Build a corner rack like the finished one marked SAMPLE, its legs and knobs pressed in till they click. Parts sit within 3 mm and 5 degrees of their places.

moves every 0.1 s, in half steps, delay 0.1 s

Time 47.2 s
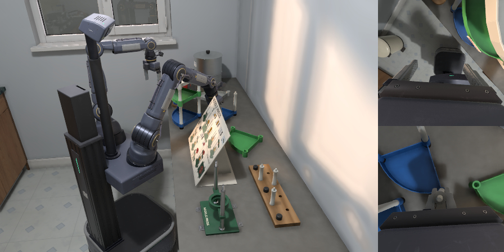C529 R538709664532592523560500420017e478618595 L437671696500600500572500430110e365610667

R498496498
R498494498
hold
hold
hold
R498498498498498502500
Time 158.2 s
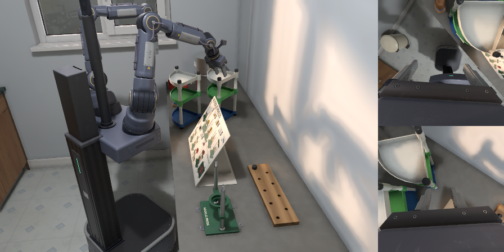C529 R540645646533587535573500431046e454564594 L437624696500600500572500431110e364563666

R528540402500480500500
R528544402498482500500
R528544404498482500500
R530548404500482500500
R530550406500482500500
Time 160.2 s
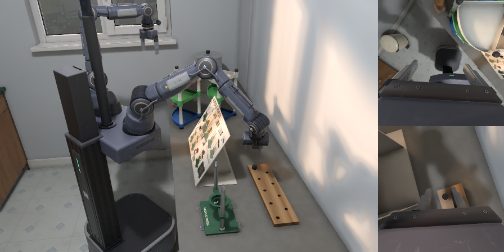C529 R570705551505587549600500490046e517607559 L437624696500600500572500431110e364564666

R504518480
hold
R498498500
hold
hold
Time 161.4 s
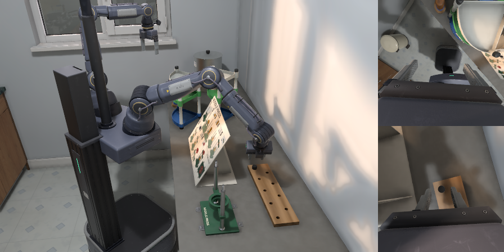C529 R572711546502587549600500495046e519614556 L437624696500600500572500431110e364564666

R496556518
R498554516
R498546512
R498534510
R498518504
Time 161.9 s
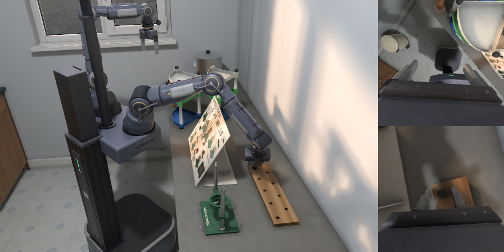C529 R571724550502587549600500495046e522621556 L437624696500600500572500431110e364564666

R498504502
hold
R498498500500498500460
R498498500500498500460
R498498500500500500460
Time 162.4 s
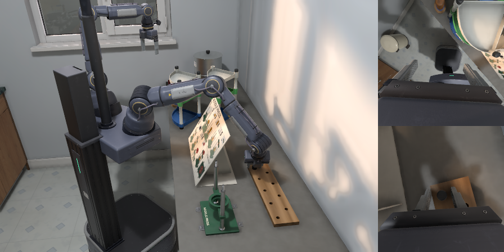C529 R571727550502587549600500495046e522623556 L437624696500600500572500431110e364564666

hold
R496498500500500500461
hold
hold
hold
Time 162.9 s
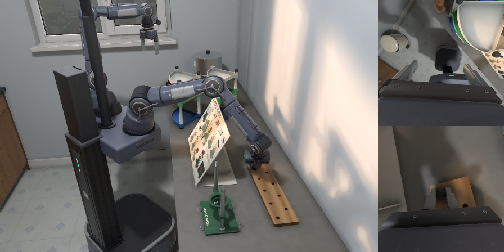C529 R571727550502587549600500495022e522623556 L437624696500600500572500431110e364564666

R498472502e496482512
R496450504
R494440514
R490452524500502500500
R490462530
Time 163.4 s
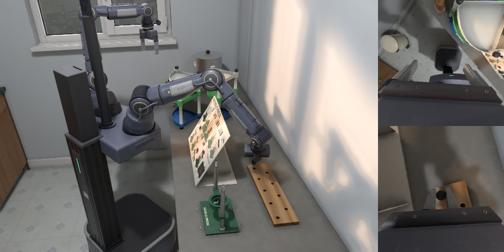C529 R571718552502587549600500495022e521617558 L437624696500600500572500431110e364564666

R490468534
R486460550500502500500
R480446570502504500500
R478436584e466434546
R478434588502502500500e462436548
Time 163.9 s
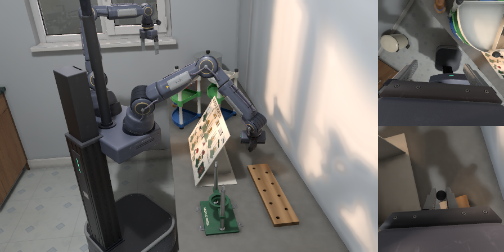C529 R568707566504587549600500492022e516604565 L437624696500600500572500431110e364564666

R480432592502504500500
R480434590
R482434592502504500500
R482436592502504500500
R484438592500504500500
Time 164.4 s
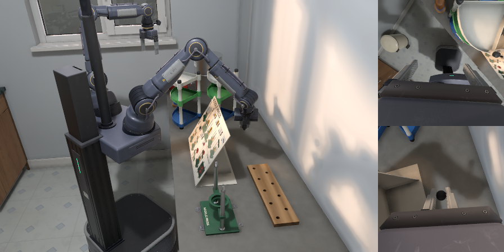C529 R563689590506586550599500489022e504588575 L437624696500600500572500431110e364564666

R484438594500504500500e454462534
R484438596502504500500e456466534
R484440594502506500500
R486442598502506500500
R488442598
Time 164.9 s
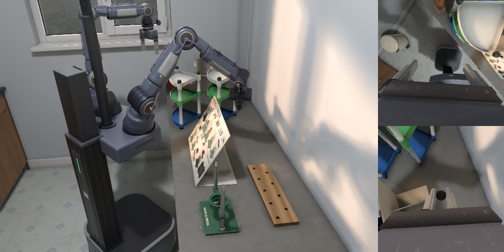C529 R559674615508586550599500484022e493577583 L437624696500600500572500431110e364563666

R488446596500504500500
R486448596500506500500
R484448602502506500500e470494544
R486450602502506500500
R484454602500506500500
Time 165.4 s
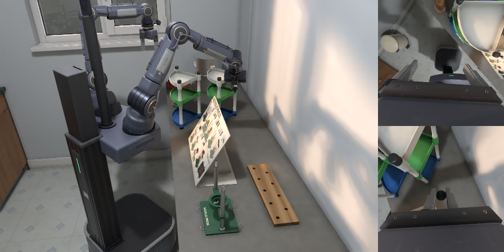C529 R556660641510586550598500480022e484574592 L437624696500600500572500431110e364563666

R484456602500506498500
R482460604500506498500
R482464604500506500500
R480470602500506500500e482524560
R476472604502506500500e482530564
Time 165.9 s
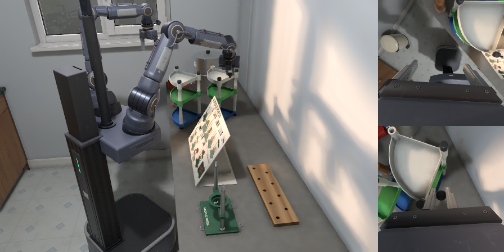C529 R553650669513586549597500474022e478576605 L437624696500600500572500431110e364563666

R472476606502506500500
R472482606500508500500
R468488606500508500500
R466494602500506500500
R460498602500506500500
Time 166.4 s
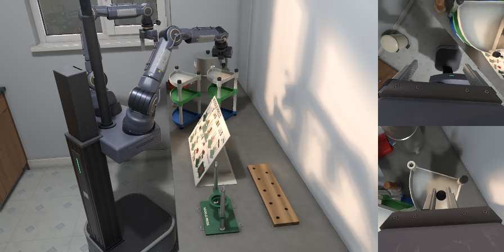C529 R545645698516587548595500468022e474585621 L437624696500600500572500431110e364564666

R458504598498508500500
R454510598500508500500
R456512586500506500500
R462512568500504502500
R474510546
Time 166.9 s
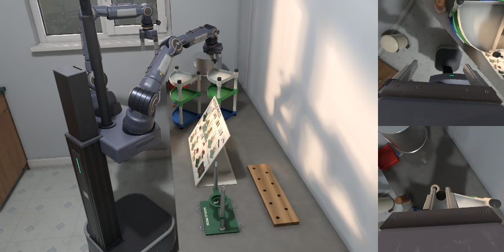C529 R534648723519587545593500462022e473601635 L437624696500600500572500431110e364564666

R486504522
hold
hold
hold
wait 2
R500500494
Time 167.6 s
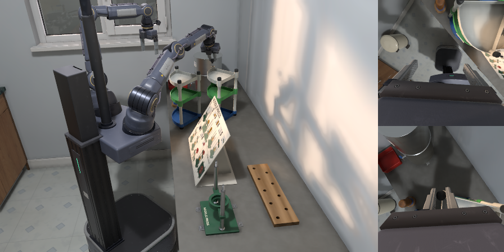C529 R532649728518587545592500462022e475609638 L437624696500600500572500431110e364564666

R500500492500502500500
hold
hold
hold
R500514496
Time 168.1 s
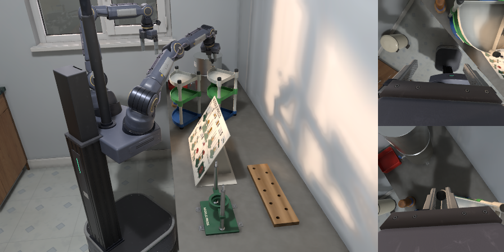C529 R532649727519587545592500461022e475608638 L437624696500600500572500431110e364564666

R502530498
R500534498
R500530496
R498526496
R498524498
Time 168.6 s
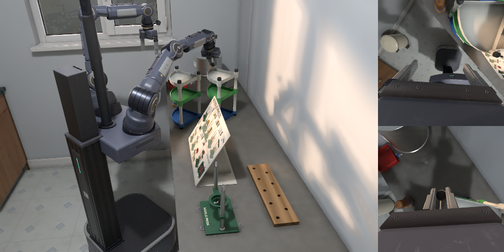C529 R532656727519587545592500461022e473608639 L437624696500600500572500431110e364564666

R498526496e492512510
R498534498498500500500e494514510
R500538498e500516508
R500540496
R502540496
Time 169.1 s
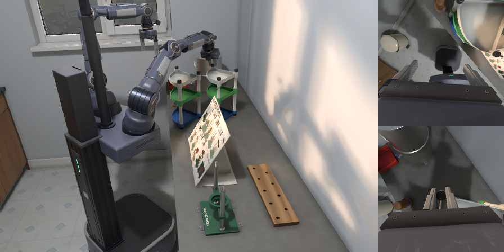C529 R532657727520586547592499461022e471607639 L436624696500600500572500431110e365564666

R502538496
R502524496
R500508496
R500500496
R500494496
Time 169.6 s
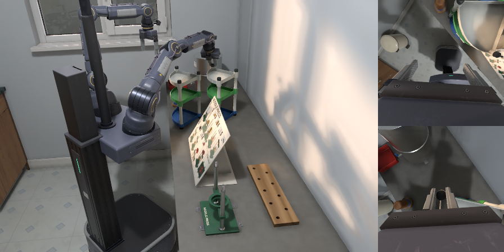C529 R532657727519587545592500461022e472608639 L437625696500600500572500431110e365564666

R498492496
hold
hold
hold
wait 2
R498502498
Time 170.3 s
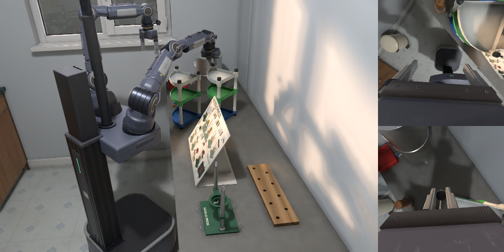C529 R532656727519587545592500461022e472608639 L437624696500600500572500431110e364564666

R498504498500500500518
hold
R498500496
hold
hold
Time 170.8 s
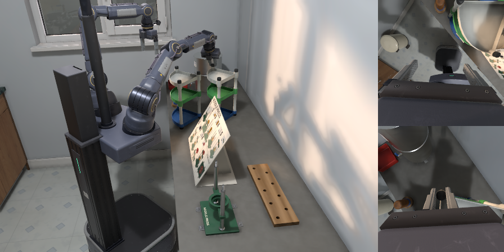C529 R532657727519587545592500461022e472608639 L437624696500600500572500431110e364564666

hold
hold
hold
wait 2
R498472492
R494446484
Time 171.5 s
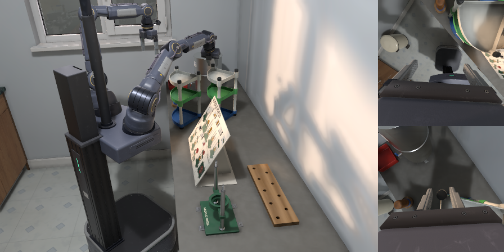C529 R532657727519587545592500461040e472608639 L437624696500600500572500431110e364564666

R490430478
R490434476500500500540
R486442470
R480452460498500500500
R470454442
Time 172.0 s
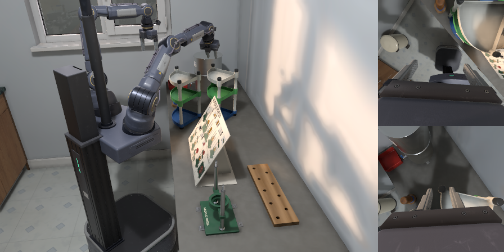C529 R530642722519587545592500461040e470599635 L437624696500600500572500431110e364564666

R458458426e434418454
R450470418e428420446
R450486418e436432442
R460498432e454448448
R472502448e470466462
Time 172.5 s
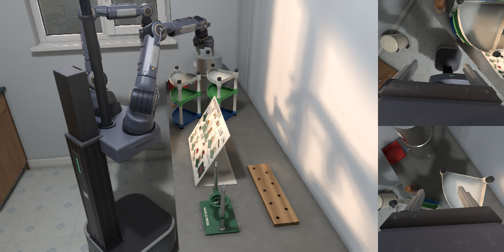C529 R519633705519587545592500461080e453579622 L437624696500600500572500431110e364564666

R486502472e486484482
R494500488e496496494
Re500502502
hold
hold
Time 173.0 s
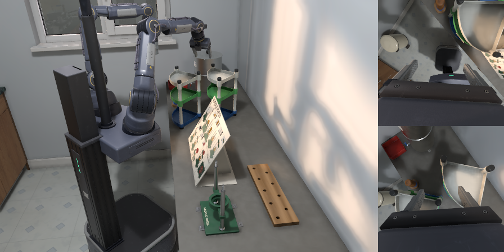C529 R516634698519588544592500461080e449574617 L437624696500600500572500431110e364564666

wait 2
R500498500
hold
R500498498
hold
R500498496502500500500
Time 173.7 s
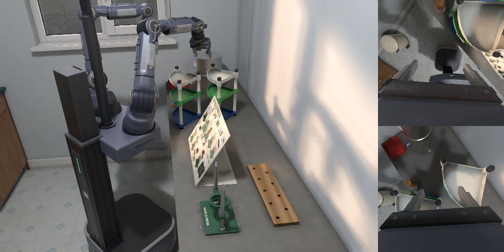C529 R516633698519588544592500461080e449574617 L437624696500600500572500431110e364564666

hold
R498498498
hold
hold
hold
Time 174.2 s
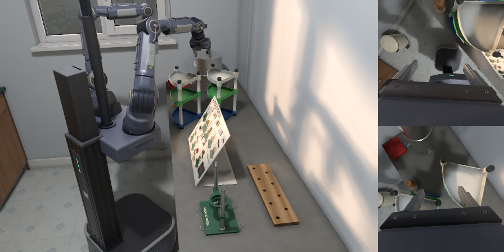C529 R516633698519587545592500461080e449574617 L437624696500600500572500431110e364564666

hold
hold
hold
hold
hold
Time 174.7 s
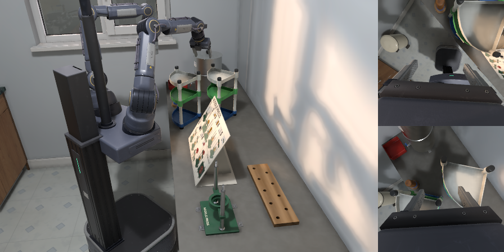C529 R516633698519587545592500461080e449574617 L437624696500600500572500431110e364564666

done
